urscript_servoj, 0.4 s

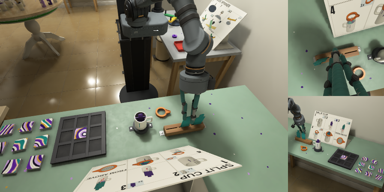R joints 9 -27 51 80 -22 33 -10, 750 111 919, 38 0 -93, 46 -87 19, 24. Torso joints 787. Camera 1018 -137 1427, -63 12 -76, 19 98 0
servoj([0.1564, -0.4645, 0.8867, 1.3951, -0.3834, 0.5816, -0.1779])
rq_move(207)
set_torso([0.787])

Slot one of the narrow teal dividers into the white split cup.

servoj([0.1585, -0.4573, 0.7969, 1.3879, -0.3727, 0.6904, -0.2606])
rq_move(219)
